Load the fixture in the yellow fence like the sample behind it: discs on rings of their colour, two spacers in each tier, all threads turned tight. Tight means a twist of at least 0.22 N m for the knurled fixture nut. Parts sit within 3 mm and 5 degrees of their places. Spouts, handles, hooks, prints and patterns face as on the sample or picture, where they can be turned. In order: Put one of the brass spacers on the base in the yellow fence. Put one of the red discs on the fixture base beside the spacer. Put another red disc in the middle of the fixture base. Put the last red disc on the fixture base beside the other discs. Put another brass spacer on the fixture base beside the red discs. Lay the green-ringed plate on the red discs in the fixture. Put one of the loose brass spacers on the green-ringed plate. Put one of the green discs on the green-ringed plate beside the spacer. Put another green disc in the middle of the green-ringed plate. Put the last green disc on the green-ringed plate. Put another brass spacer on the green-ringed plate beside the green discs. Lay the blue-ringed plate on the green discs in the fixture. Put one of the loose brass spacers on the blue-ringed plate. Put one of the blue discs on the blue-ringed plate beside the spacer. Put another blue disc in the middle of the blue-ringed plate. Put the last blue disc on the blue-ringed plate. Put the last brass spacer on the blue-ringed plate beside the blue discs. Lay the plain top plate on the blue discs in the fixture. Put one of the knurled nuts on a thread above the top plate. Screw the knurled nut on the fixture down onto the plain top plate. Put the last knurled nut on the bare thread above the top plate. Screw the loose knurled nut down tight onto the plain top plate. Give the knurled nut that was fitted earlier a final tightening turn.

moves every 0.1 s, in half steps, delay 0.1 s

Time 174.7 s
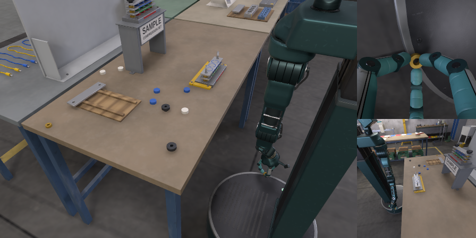C541 R620793474499600496406497465018t500481652i512507652m484509652e589678440

Rt500495500i509505500m496503500
Ri508505500
Ri506504501m497502501
R500496500t500498501i504502501m497502501
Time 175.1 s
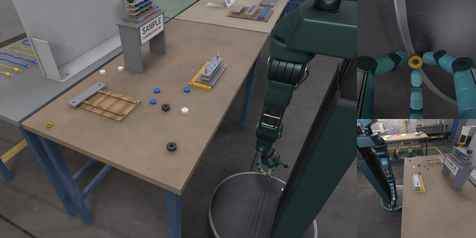C541 R620793474499600496406497465029t500476652i519511652m480511652e589678440

R500482500504500499500t500493500i507504500m493504500
R500466500509502497500t500487500i511506500m489507500
R499462498507510497500t500483500i515508500m485508500
R500466500504518499500t500482500i516509500m484509500
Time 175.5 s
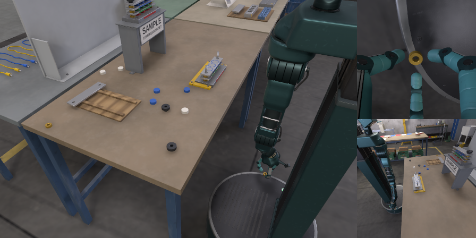C541 R620790474500600498406499466045t500469652i526515652m474515652e586680433

R501468502500528500500t500482500i517510500m484509500
R500466500500536500500t500482500i517510500m483510500
R500466500500538500500t500482500i517510500m483510500
R500466500500538500500t500482500i516509500m483510500
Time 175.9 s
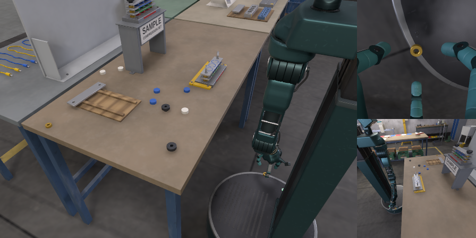C541 R620783474500600500401500483089t500446653i546526653m455526653e582680427

R500468500500538500500t500484500i516509500m484509500
R500468500500538500500t500482500i516509500m484509500
R500470500498538501500t500489500i513507499m488507499
R500472500498538501500t500493500
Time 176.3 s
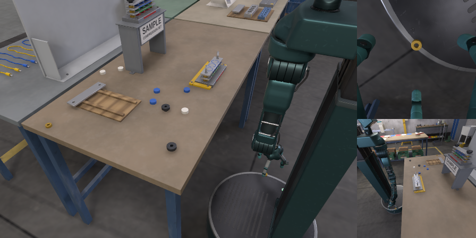C541 R620776474501600500401500511136t500424653i566538653m434538653e582680425

R501472502500538500500t500495500
R501474502500538500500t500497500i501500500
R501476502500538500500
R500478500500538500500
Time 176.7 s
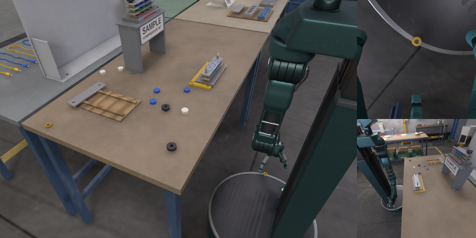C541 R620770474500600500407500537148t500415653i573542652m428542652e582680427

R500480500500538500500
R500482500498538501500
R500486500499538503500
R502488499501534502500t500501500
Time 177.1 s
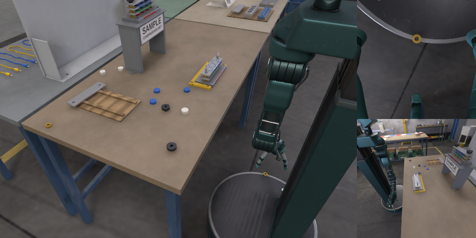C541 R620766474500600500421500561148t500415653i573542652m427542652e583680429

R503492501500526500500
R501496502500518500500
R498500501500510500500
R499500498
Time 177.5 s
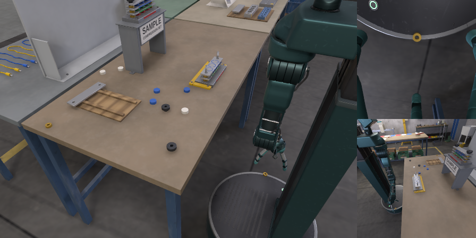C541 R620764474500600500435500576148t500416653i573542652m427542652e584680432

hold
hold
R500502500
R500510500e501510502
R500524500e501524502
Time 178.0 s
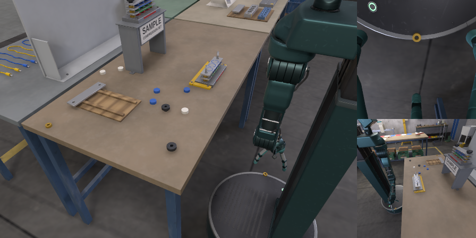C541 R620764474500600500436500577148t500416653i573542652m427542652e584680432

R500538500e501538502
R500550500e502542506
R501552502e502542506
R501544502e501542504
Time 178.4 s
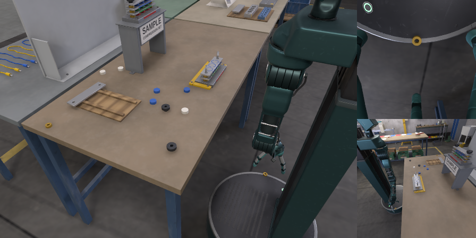C541 R620772474500600500436500577148t500416653i573542652m427542652e585686432

R500540500e500542500
R499540498e500542500
R500540500e500542500
R500538500e500544500
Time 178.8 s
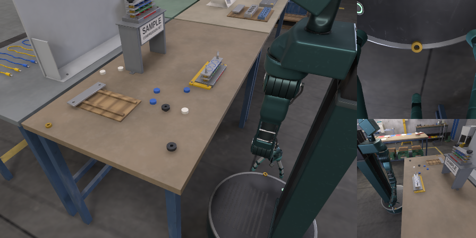C541 R620781474500600500436500577148t500416653i573542652m427542652e585695433

R500528500e498544494
Re498528494
R500502500
hold
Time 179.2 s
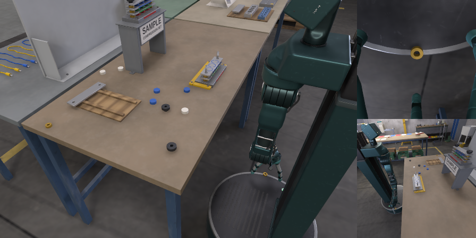C541 R620787474500600500436500577148t500416653i573542652m427542652e584703432

hold
hold
R501516502487500505500
R500530506474500510500
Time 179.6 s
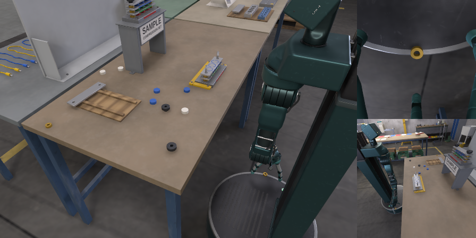C541 R620787474500600500436500577148t500416653i573542652m427542652e584702432

R501534508470500511500
R501530504476500509500t500503499i497498500m503498500
R500524500487500505500t500508499i492495500m508496500
R499520498t500512500i489494500m511494500
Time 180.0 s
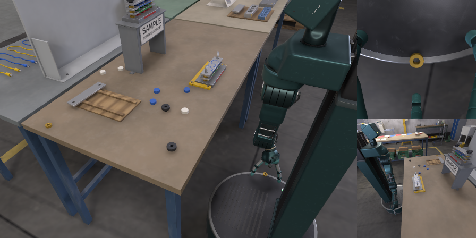C541 R620793474493598481435510576147t500418653i571541652m429541652e592698449

R499512496498500501500t500511500i490494500m510494500
R499504498t500508500i490494500m510494500
Rt500506500i490494500m510494500
Rt500505500i490494500m510494500
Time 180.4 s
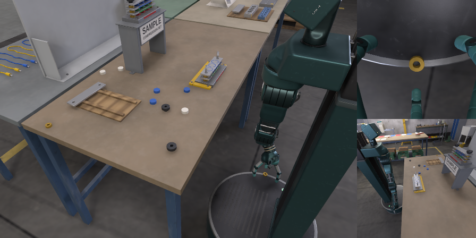C541 R620795474493598480435511576119t500431652i558534652m442533653e594696454

Rt500506500i490494500m510494500
Rt500507500i490494500m510494500
Rt500508500i490494500m510494500
Rt500509500i490494500m510494500
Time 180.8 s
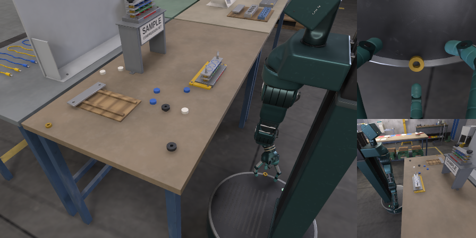C541 R620795474493598480435510576095t500439652i546527652m454526653e594696454

Rt500509500i490494500m510494500
Rt500509500i490494500m510494500
Rt500509500i490494500m511494500
Rt500512500i490494500m511494500
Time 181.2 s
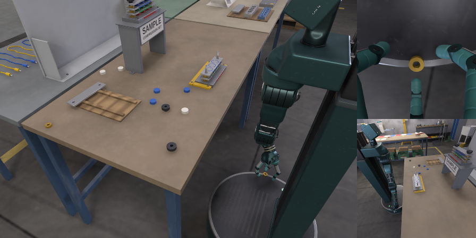C541 R620795474493598480435510576070t500450653i534520653m466520653e594696454

Rt500512500i489494500m511494500
Rt500512500i494497500m505497500
Rt500512500i495497500m505497500
Rt500512500i496498500
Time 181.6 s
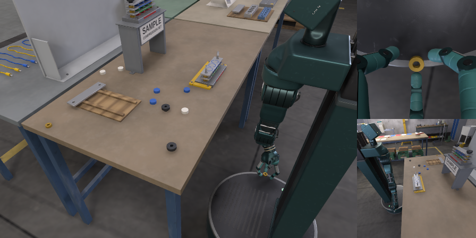C541 R620795474493598480435510576044t500464653i525514653m476514653e594696454

Rt500502500i496497499m504497499
Rt500501500i498499500m501499500
Rt500505500i495497500m503498500
Rt500505500m504498500
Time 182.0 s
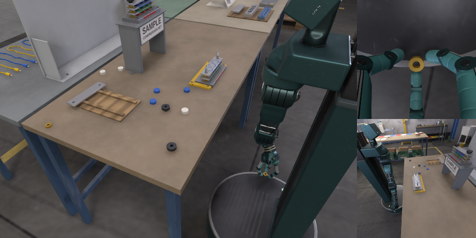C541 R620795474492598480435510576036t500470653i522513652m480512652e594696454

Rt500506500i495497500m504497500
Rt500505500i494497500m502499500
Rt500505500i494497500m500500499
Rt500505500i494496499m500500499
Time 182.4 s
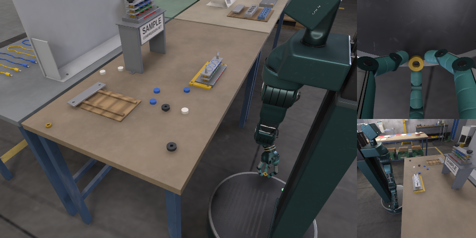C541 R620795474492598480435510576028t500478653i520511654m481511653e594696454

Rt500505500i493496499
Rt500506500i492496499
Rt500501500
Ri492495498
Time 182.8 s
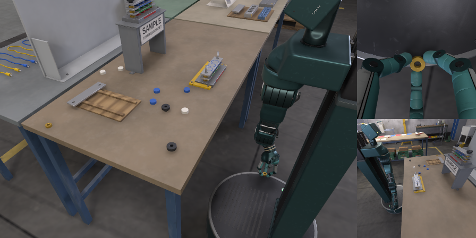C541 R620795474492598480435510575022t500484653i518510654m481511652e594696454

Ri491495498
hold
Rt500502499i495497497
Rt500505498i490494495m505497498
Rt500506498m506497498
Rt500504498
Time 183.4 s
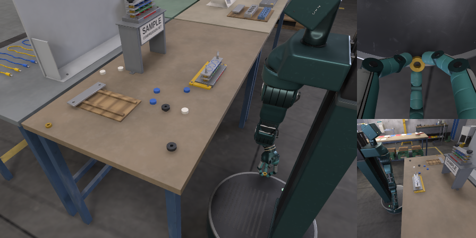C541 R620795474492598480435510576021t500484652i516509653m481511652e594696454

hold
hold
R502500499
R502498499
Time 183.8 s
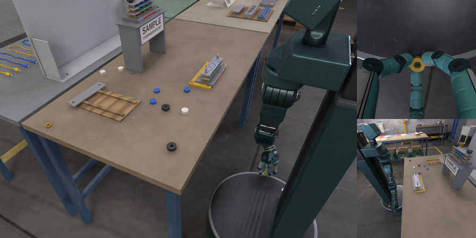C541 R620795474492598480435510576020t500485652i515509653m482510652e594696454

R500494500
R500490500
R500492500
Rt500501500i496498498
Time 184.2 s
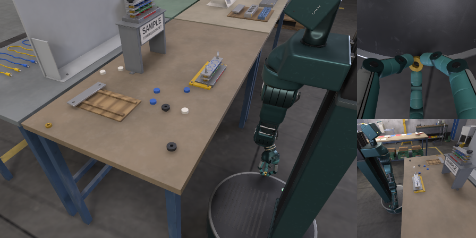C541 R620794474493598480435510576016t500487651i513507653m482510652e593697452

Ri496498498m503498498
hold
hold
hold
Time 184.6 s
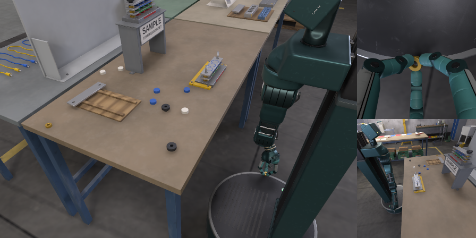C541 R620793474493598480435510576015t500487651i512507652m482510652e593697452

R501502502
R501504504m503498499
R501504504i497498498
R501504504t500496501i501501499m500500499
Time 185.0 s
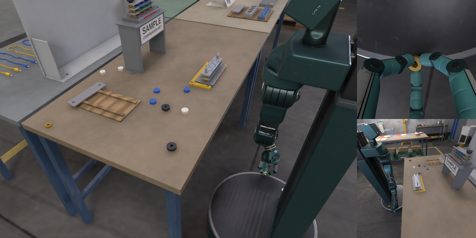C541 R620794474493598480435511576015t500487651i512507652m482510652e593697453

Rt500488501i509505500m495503500
Rt500483502i514508501m491505501
Rt500484501i513508500
Rt500491500i508505500m494503501
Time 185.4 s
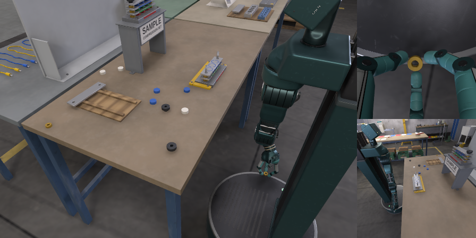C541 R620794475493598480435511576035t500474653i522513653m477513652e594696454

Rt500497500
hold
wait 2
R500488500t500495500i505503500m495503500
R500478500500498500500t500489500i510506500m490506500
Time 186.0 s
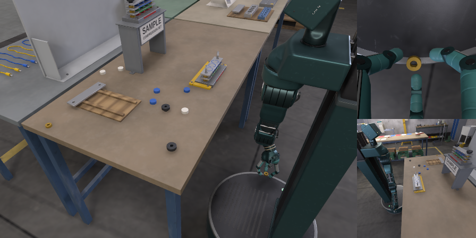C541 R620794475493598480435510576046t500468653i527516652m473516653e594696454

R500476500503486501500t500484500i514508500m486508500
R500480500502474506500t500484500i514508500m485508500
R500488500503466507500i510506500
R503494501502464506500
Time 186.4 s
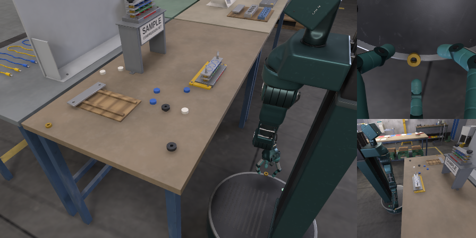C541 R620790475493598480429509569076t500453653i540523652m460523653e591699447

R503498503504464505500
R504498505505466507500
R503500503503464507500
R504500505502464506500
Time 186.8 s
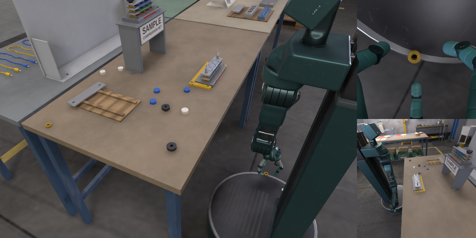C541 R621789475493598481413503549088t500448653i545526652m455526653e588701442

R504500505504466505500
R504500505505466507500
R503500503503464507500
R503502503503464507500
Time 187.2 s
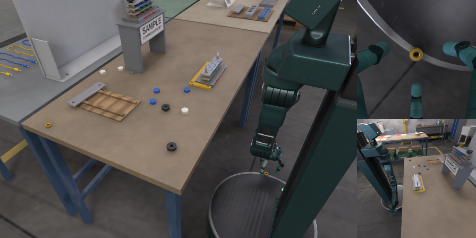C541 R622789476493598481403498526088t500448653i545526652m455526653e587701438

R503504503505466507500
R503508503504466505500
R501512502504466505500
R501516502504468505500
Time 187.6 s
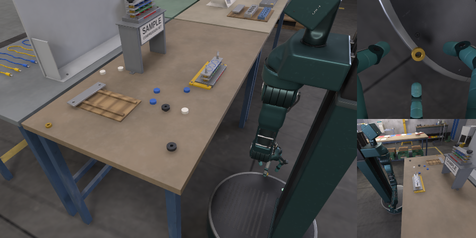C541 R623790477493598482400493501088t500448653i545526652m455526653e585702434

R500512500504480505500
R500504500501492502500
hold
hold
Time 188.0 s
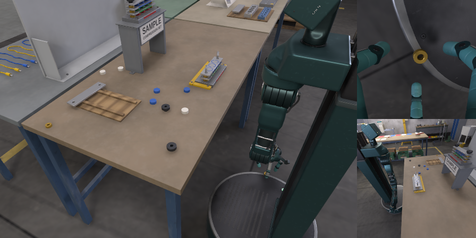C541 R623792477493598482402490485088t500448653i545526652m455526653e585702432

R501510502
R501520504t500503500i498499500m502499500
R503520501t500508500i493496500m507496500
R500514500t500512500i490494500m510494500
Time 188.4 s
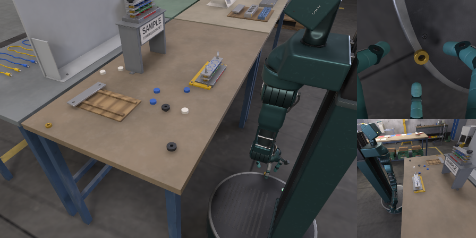C541 R623794478493598482402491485087t500448653i545526652m455526653e585702434

R500508500t500512500i490494500m510494500
Rt500502500i498499500m502499500
Rt500505499i493496499m507496499
Rt500503500i496498500m504498500
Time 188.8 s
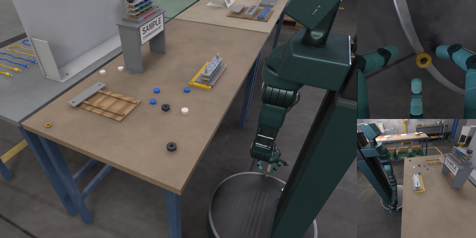C541 R623796478493598482402491486064t500460653i535520653m464521653e586702435

Rt500504499i497498499m504498499
Rt500501500i499500500m501499500
Rt500505500i496498500m504498500
Rt500504500
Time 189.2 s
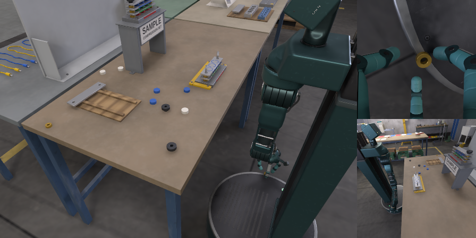C541 R623796478493598482401491486057t500464652i532518652m468518652e586702435

Rt500504500m504498500
Rt500501500i500500501m501500500
Rt500504499i496498499m505497499
Rt500501500i499499500m501499500
Rt500502499i497498499m502499499
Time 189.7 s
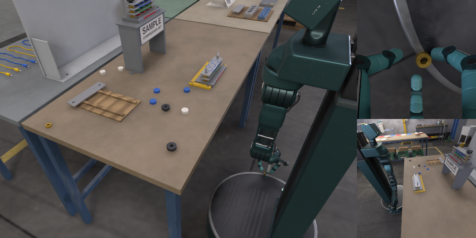C541 R623796478493598482401491486048t500468652i529517652m472516652e586702435

Rt500503500i495497499m504497499
Rt500500501i499499500m501499500
Rt500503500i496498499m504498499
Rt500498501i502501501m497502501
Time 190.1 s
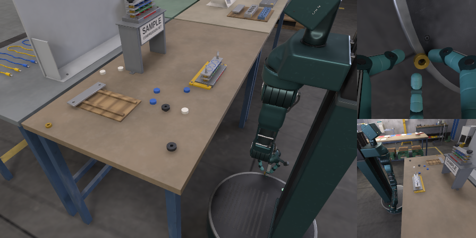C541 R623796478493598482401491486040t500471652i525514652m476514651e586702435

hold
Rm497502501
Rt500497500i503502501m497502501
Rt500492500i507504500m493504500
Rt500488500i511506500m489506500
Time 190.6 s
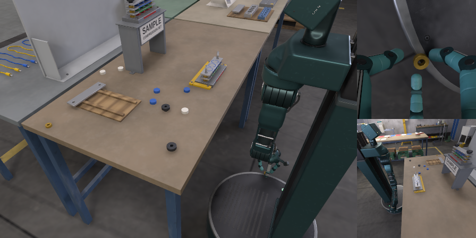C541 R623796478493598482401491486045t500469653i526515653m473515652e586702435

hold
hold
hold
hold
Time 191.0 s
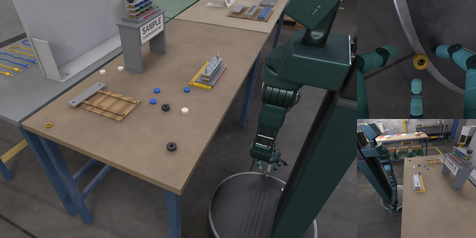C541 R623796478493598482401491486068t500458653i536521653m463521652e586702435

hold
R498498494493500503500
R497496491487500505500t500503500i497499500m502499500
R497498493489500504500t500509500i493496500m507496500
Rt500513500i489494500m510494500
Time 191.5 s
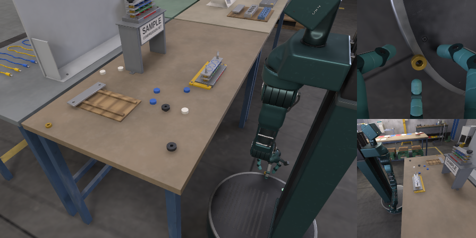C541 R622795477492597478402488486069t500458653i537521653m463521652e587702437

Rt500513500i489494500m510494500
Rt500506500i494497500m509495500
Rt500504500i495497500m504498500
Ri499500500
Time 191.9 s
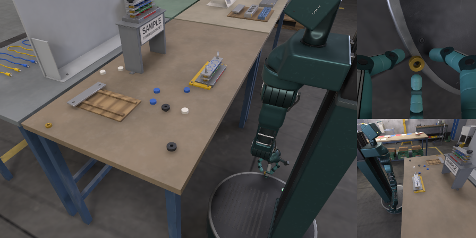C541 R622796476491597476402487486043t500472653i526515653m474515652e587701437

Rt500505498i495497498m503498498
Rt500505500i496498500m504498500
Rt500505500i496498500
Ri497498501
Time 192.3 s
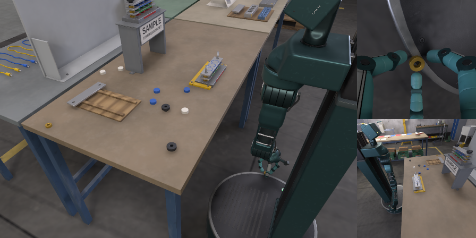C541 R622796476491597476402487486034t500476652i522513652m477513651e587701437

Rt500505500i496498500m503498500
Rt500505500i496498500m504498500
Rt500505500i495497500m504498500
Rt500505500m504498500
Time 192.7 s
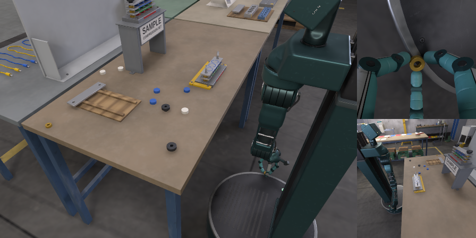C541 R622796476491597476402487486025t500481653i518511652m480511652e587701437

Rt500501500i499500500m504498500
Rt500502499i497498499m501499500
R499502498t500506497i493496496m505497497
hold
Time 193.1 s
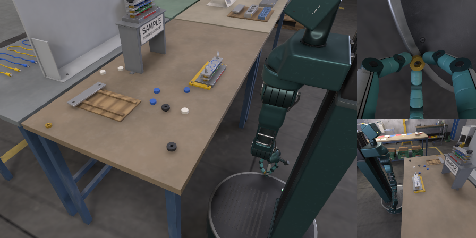C541 R622795476491597476402487486022t500482653i517510653m483510653e587701437

Rt500505498i494496497
Rt500505498
Rm505497498
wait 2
R500500500
R500496500
R500494500
R500494500
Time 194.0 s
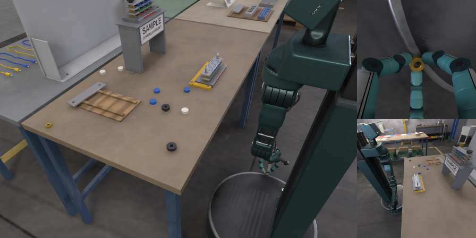C541 R622795476491597476402487486020t500483653i516509652m483510652e587701437

hold
hold
hold
R501490502
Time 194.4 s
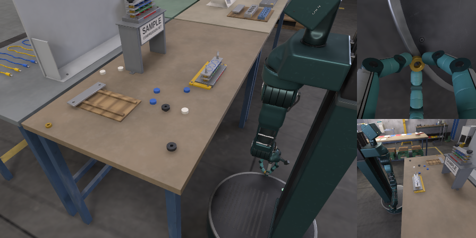C541 R622795476491597476402487486020t500483653i516509652m483510652e587702437

R500478500
R500470500
R500470500
R500478500
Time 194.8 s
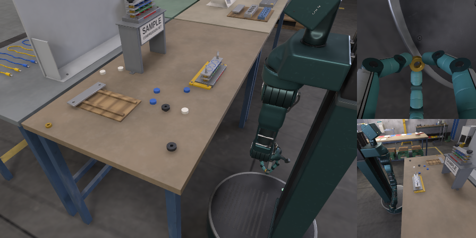C541 R622790476491597476402487486020t500484653i516509652m483510652e586702435

hold
hold
hold
R500498500
R500494500
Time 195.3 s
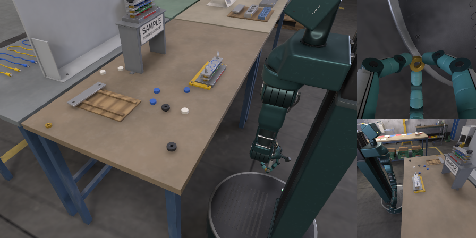C541 R622788476491597476402487486020t500484653i516509652m483510652e585702433

R500488500e500486500
R500480500e501476502
R501472502e501468502
R500468500e500466500
